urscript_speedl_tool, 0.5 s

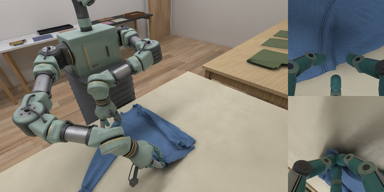R 16 567 335, 60 79 13, -55 29 78, 1, tips 0 -8 147, 7 4 148, -9 6 147. L -204 553 520, 0 100 0, -30 0 -95, 36, tips 0 26 147, 23 -13 146, -23 -13 147. Base. Camera 601, -5 59 80, 100 8 0

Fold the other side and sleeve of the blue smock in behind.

speedl(in_tool([0.000, 0.000, 0.000, 0.00, 0.00, 0.00]), a=5) # right
rq_move(204) # right
set_thumb([0.000, 0.000, 0.000]) # right
set_index([0.000, 0.000, 0.000]) # right
set_middle([0.000, 0.000, 0.000]) # right
speedl(in_tool([-0.002, -0.006, 0.018, 0.00, 0.00, 0.00]), a=5) # left
rq_move(190) # left
set_thumb([0.000, 0.000, 0.000]) # left
set_index([0.000, 0.000, 0.000]) # left
set_middle([0.000, 0.000, 0.000]) # left
set_base([0.000, 0.000, 0.000])
